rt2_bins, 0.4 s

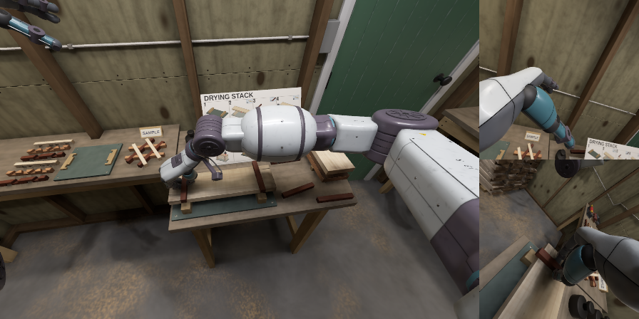R 576 147 954, 28 3 -96, -13 99 0, 13, tips 22 40 153, 30 75 155, 5 73 155. L 715 357 1381, 44 -73 -52, -90 -36 -26, 119, tips 21 14 152, 30 -130 154, 6 -130 154. Base. Camera 185 -8 1465, 68 -7 -73, -11 -99 0

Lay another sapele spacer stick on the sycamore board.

0 128 128 128 128 128 128 232 127 121 130 128 132 129 128 131 129 128 128 128 128 128 128 0 128 128 128 128 128 128 128 128 128 128 128 128
